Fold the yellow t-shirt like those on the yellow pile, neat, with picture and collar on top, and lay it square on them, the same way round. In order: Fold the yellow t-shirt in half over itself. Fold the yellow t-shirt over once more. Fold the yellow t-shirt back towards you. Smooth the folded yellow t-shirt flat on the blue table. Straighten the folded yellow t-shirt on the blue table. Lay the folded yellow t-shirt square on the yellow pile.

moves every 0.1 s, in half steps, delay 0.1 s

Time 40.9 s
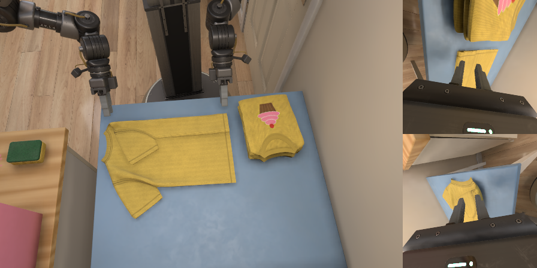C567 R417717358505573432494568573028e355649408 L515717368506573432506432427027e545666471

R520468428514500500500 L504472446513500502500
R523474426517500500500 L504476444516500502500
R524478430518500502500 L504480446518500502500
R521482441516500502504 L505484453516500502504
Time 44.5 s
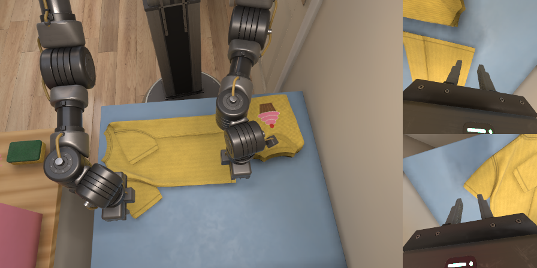C567 R444704282500600500492500600035e420639349 L520704308500600500508500400037e527644383

R500548503e499546501 L499546501e497544500
R500558500e496546498 L500556500e497546500
R499554499e497544500 L500554500e497546500
R500546500e500544500 L500548500e500546500
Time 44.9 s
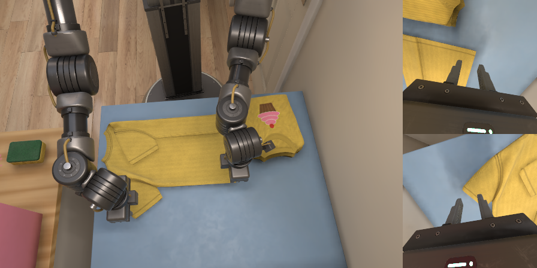C567 R444713282500600500492500600035e420647349 L520713308500600500508500400037e527651383

R501540501e501546501 L500542500e500544500
R501538501e503546500 L501538501e503546500
R500524500e504538502 L500524500e503538500
hold
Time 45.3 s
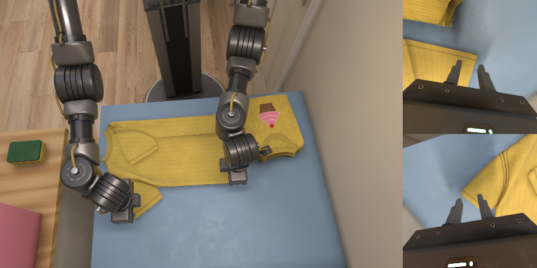C567 R444722282500600500492500600035e420656349 L520721308500600500508500400037e527660383

hold
hold
hold
hold
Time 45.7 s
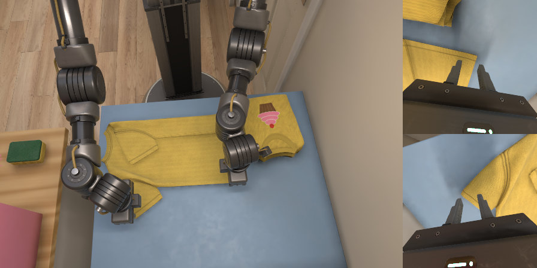C567 R444722282500600500492500600035e420658349 L520722308500600500508500400037e527663383

hold
hold
Le508508506
hold
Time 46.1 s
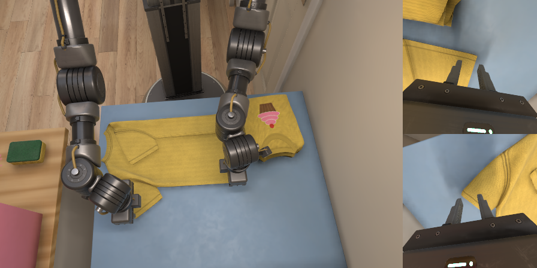C567 R444722282500600500492500600035e420658349 L520722308500600500508500400037e527663383

L501500501500500500497e513510507
R500506500 L501506501500500500497e508506506
R499514499 L503514503e507506504
R499522499 L500522503e501502504
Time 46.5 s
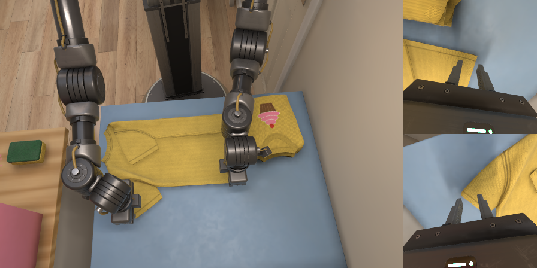C567 R444723282500600500492500600035e420658349 L520723308500600500508500400034e530665385

R499528499500500500497 L500528503
R499532499 L498532504
R499532499 L498532504
R500526497501500499500 L498528504500500500497
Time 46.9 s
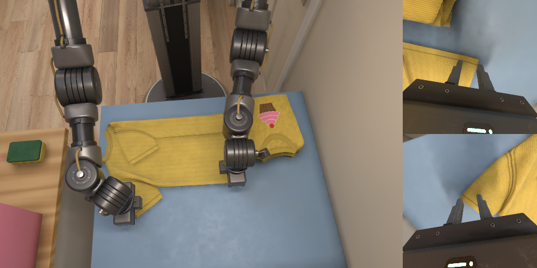C567 R443728281500600500492500600032e419657348 L520728308500600500508500400034e529665385

R500520497 L500522503
R500512500 L501514501500500500497
R499508501
hold
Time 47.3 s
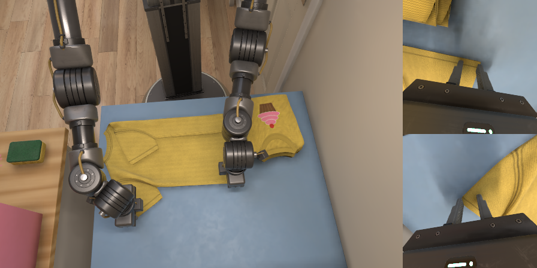C567 R443732281500600501492499600032e418656347 L520732309500600501508501400031e529664385

R500500500
hold
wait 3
R500502500 L500504500
R500506500 L500506500
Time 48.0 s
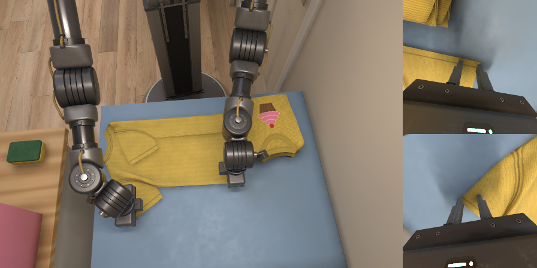C567 R443732281500600500492500600032e418656347 L520732309500600501508501400031e529664385

R500508500 L500506500
R500508500 L500506500
hold
R500508500500500500495 L500506500500500500496
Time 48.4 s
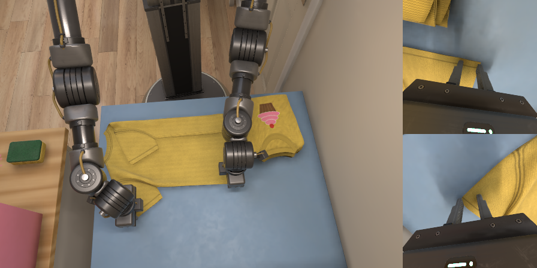C567 R443733281500600500492500600032e418655347 L520733309500600500508500400031e529664384

R500506500
L500508500
hold
R500508500500500500496 L500506500500500500495
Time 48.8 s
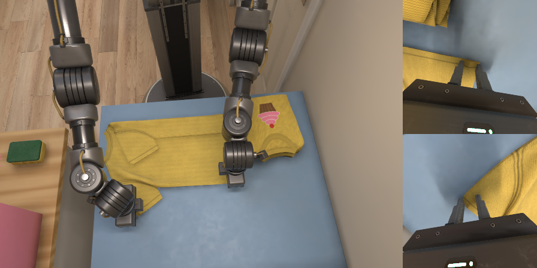C567 R443733281500600500492500600027e418655347 L520733309500600500508500400028e529664384

hold
hold
R500506500
R500506500501500501495 L501508501500500500495
hold
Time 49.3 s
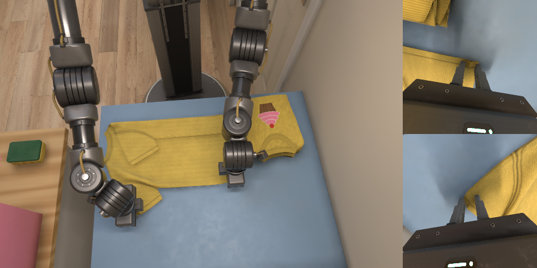C567 R443733281500600500492500600023e418655347 L520733309500600500508500400023e529664384

hold
hold
R500506500500500500495 L501506501501500501495
hold
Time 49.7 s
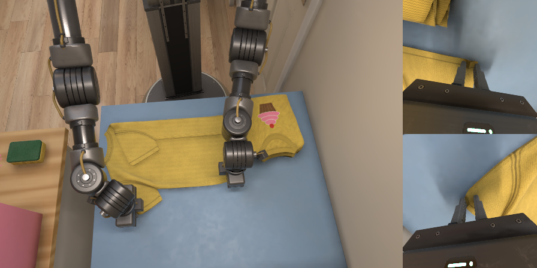C567 R443733281500600500492500600018e419655346 L520733309500600500508500400018e529664385

R500508500 L500508500
hold
R499506501500500500495 L500506500501500499496
hold
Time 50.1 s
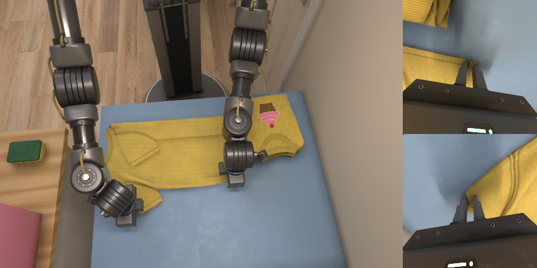C567 R443733281500600500492500600014e419655346 L520733309499600500508500400014e529664384

R500508500 L500506500500500500500
hold
R500506500500502500495 L501508501500500500495
L500508500500500500495
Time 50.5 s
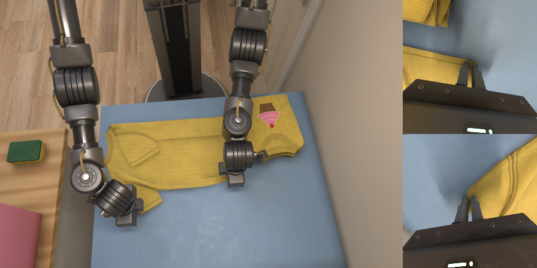C567 R443733281500600500491500600009e419655347 L520733309500600500508500400009e529664385

hold
R500508500
hold
L500506500500500500490
hold
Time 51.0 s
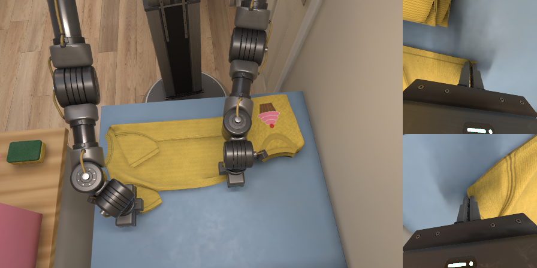C567 R443733281500600500492500600003e418656347 L520733309500600500508500400005e529664385

L500508500
hold
R500506500
hold
R500508500 L500506500
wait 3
L500508500
R500506500
hold
R500508500
L500506500
hold
hold
L500508500
R500506500
hold
R500508500
L500506500
hold
hold
L500508500
hold
R500506500
hold
R500508500 L500506500
hold
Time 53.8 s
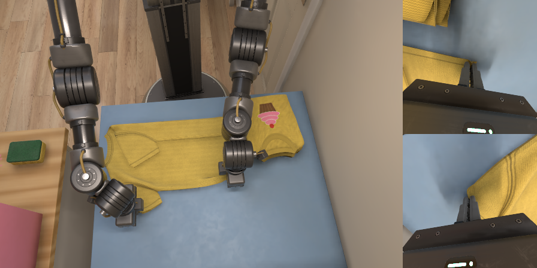C567 R443733281500600500492500600003e418656347 L520733309500600500508500400004e529665385

hold
hold
L500508500
hold
hold
R500506500
hold
R500508500 L500506500
hold
hold
hold
L500508500
hold
R500506500
hold
R500508500
L500506500
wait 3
Re508516514
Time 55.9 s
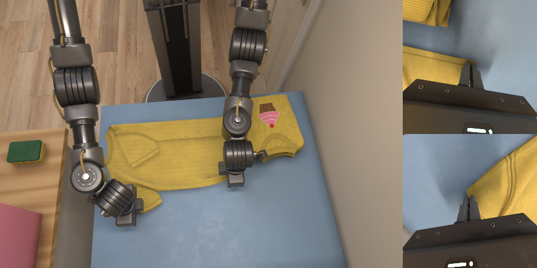C567 R443733281500600500492500600003e418656347 L520733309500600500508500400004e529665385

Re514528526
Re519532532
Re519526529
Re521522525
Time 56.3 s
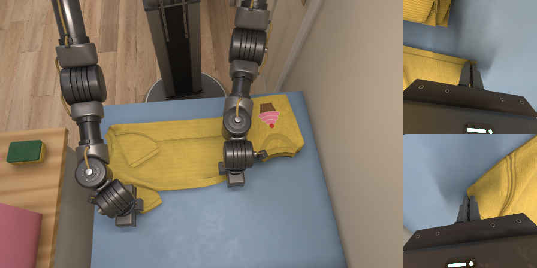C567 R443733281500600500492500600002e421659350 L520733309500600500508500400004e529665385

Re519518520
Re521514516
Re521508513
R499502501 L501504501
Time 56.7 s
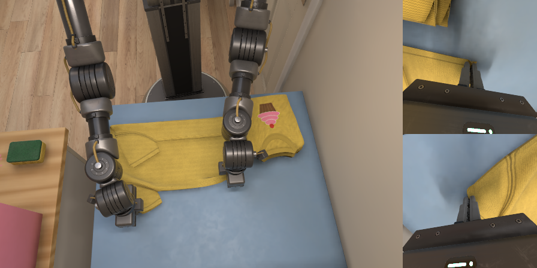C567 R443733281500600500492500600002e424663354 L520733309500600500508500400004e529665385

R499494501497498500500 L501502501
R499484501494498500500 L501498501497500500500
R500474503492500500500 L501494501493500498500
R500466506492500500500 L501490501490500498500
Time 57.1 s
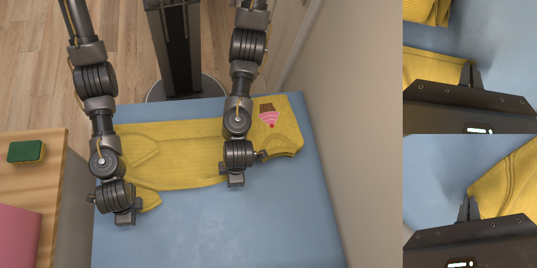C567 R443731281500600498491502600002e426665357 L520732309500600499508499400004e529665386

R500462508490500498500 L500488503489500500500
R498458513487500498500 L501486504486500500500
R498454518486500500500 L498486507486500500500
R497448528484500498500 L500484508484500498500
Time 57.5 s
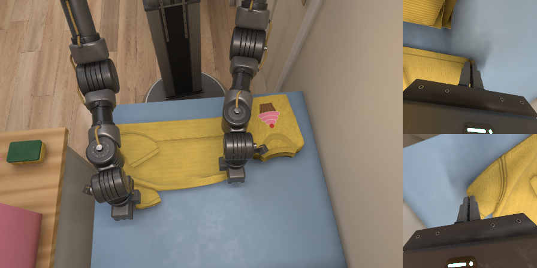C567 R443723283501599490491510599002e424670363 L520730310501600490508490401004e530669391

R498446535484500498500 L500482511483500497500
R496448542482500498500 L500482514482500498500
R496450548482500498500 L498482516482500498500
R493456554482500498500 L498484518482500498500
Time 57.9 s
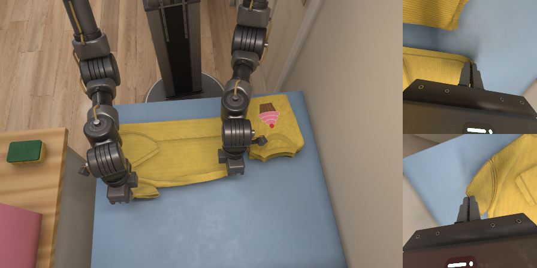C567 R443712290502598478491522597002e422676374 L520726312502598479508479403004e532675399

R493462556482500498500 L497486520482500498500
R493470562483500500500 L498490521482500498500
R494474566483500500500 L498490521482500498500
R494480569482500498500 L498492524482500498500
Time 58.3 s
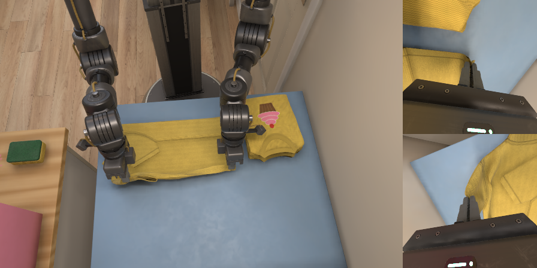C567 R441705302503594466492534594002e417683387 L520724316503594467508467406004e536679407

R494486569482500498500 L498494524482500498500
R493494571483500497500 L498496524482500498500
R491498569482500498500e407504559 L498498524480500500500
R491506569482500498500e379490544 L499502523480500500500
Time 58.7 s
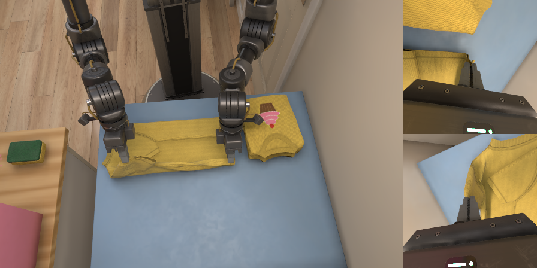C567 R440702317504588453493547588002e402686404 L519722321504589454507454412004e543684418

R494512566482500498500e348470509 L497504523482500498500
R497516558484500498500 L495504518483500497500
R499518545487500498500 L498504516486500497500
R502518537489498497500 L500504511489500500500
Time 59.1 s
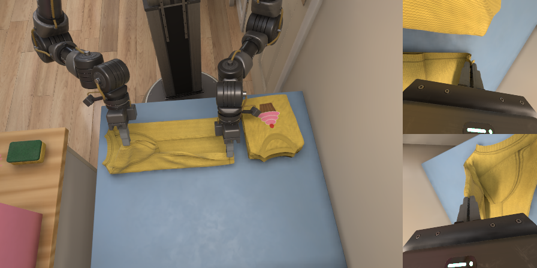C567 R439704328504583444493556582002e379681403 L519723325505583445507444417004e548685423

R503522535490498496500 L500506511489500500500e521500519
R498526535492500497500 L500506511489500500500e521500516
R492528532492502500500 L501506510489500500500e519500515
R492530530492500500500 L501506510489500500500
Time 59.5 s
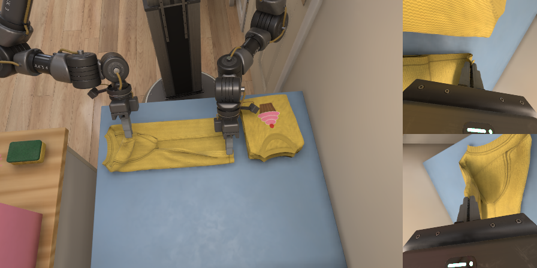C567 R440708336506578438494562578002e362661376 L519724327505579439507438422004e553685426

R492536530493500501500e546464415 L500508511490500498500
R494544531494500500500e555480433 L497510514493500498500
R494550528e556496455 L498512513
R498548521e553504469 L500512508
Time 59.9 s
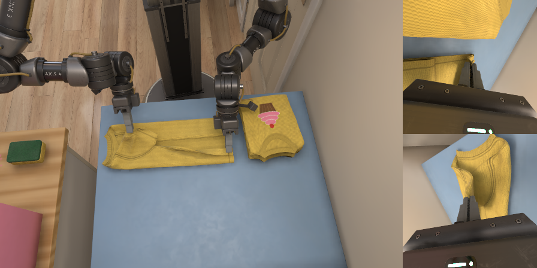C567 R438716343506575434494566575002e372653357 L518726330506575434506434425004e555686430

R500542514e549504476 L500512506
R500540511e546502478 L500512506
R500534508e544498477 L500510503
R498530504e543494476 L501508501
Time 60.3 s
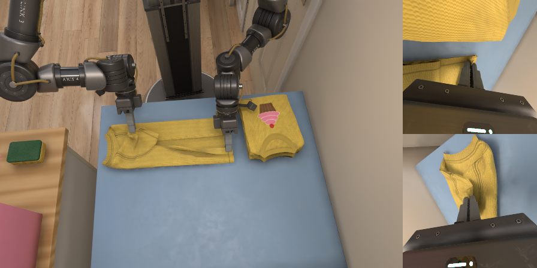C567 R438724346506575434494566575002e382653352 L518728331506575434506434425004e555686431

R499524501e539490477 L500506500
R500520500e532490478
R500512500e520494486 L500502500
Re507498496
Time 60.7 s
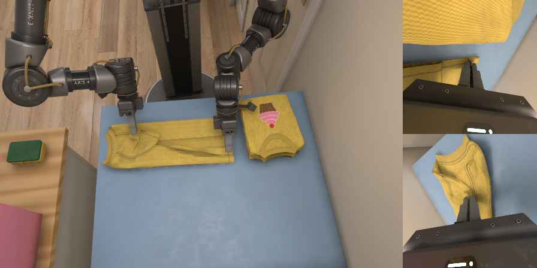C567 R438728346506575434494566575002e388652348 L518729331506575434506434425004e554686431

L500500500
hold
hold
R500500497
R500498494
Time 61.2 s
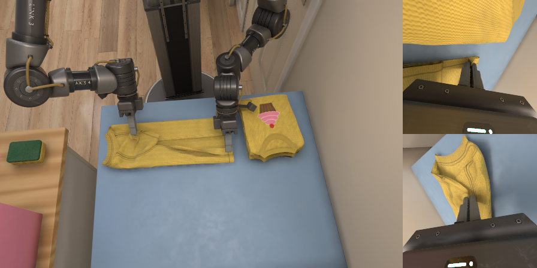C567 R438728346506575434494566575002e389652347 L518729331506575434506434425004e554686431

R500498492 L500500497
R497498491
R499498490
R497496489 L501500499
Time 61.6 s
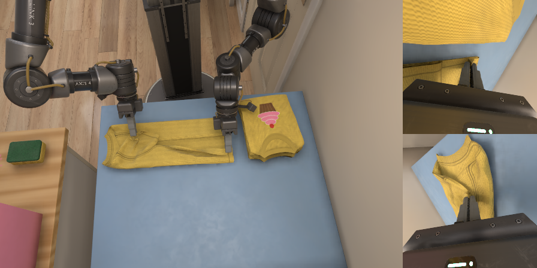C567 R437728345506575434494566575002e390650346 L518729330506575434506434425004e554686431

R499498490
R497498494 L500500497
hold
R499500499
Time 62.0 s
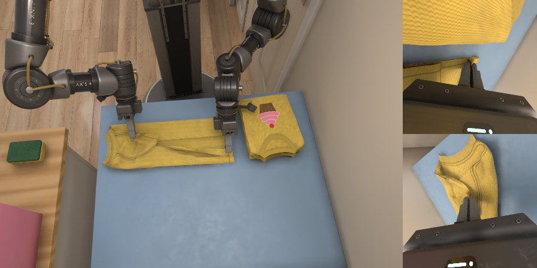C567 R437728343506575434494566575002e391648344 L518729330506575434506434425004e554686431

hold
hold
hold
R500498500499500501516 L501498501500500500514
hold
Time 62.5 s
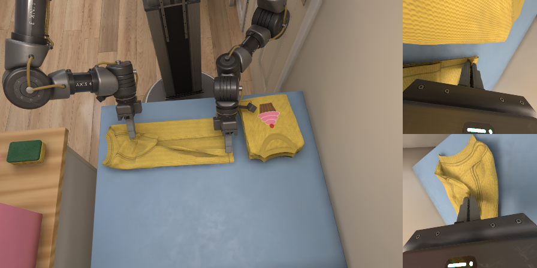C567 R437728343506575434494566575002e391648344 L518729330506575434506434425004e554686431

L500498500
hold
hold
hold
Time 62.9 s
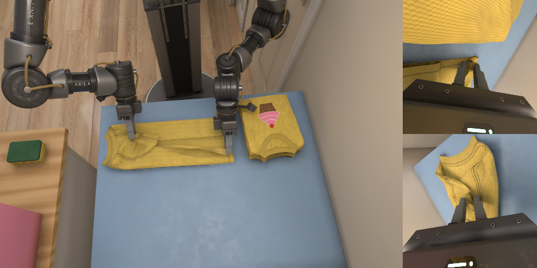C567 R437727343505575434493567574018e390649345 L518729330506575434506434425018e554686431

R500498506 L500498506
R500494514 L500494514
R498490524 L498490524500500500503
R497484528 L497484528
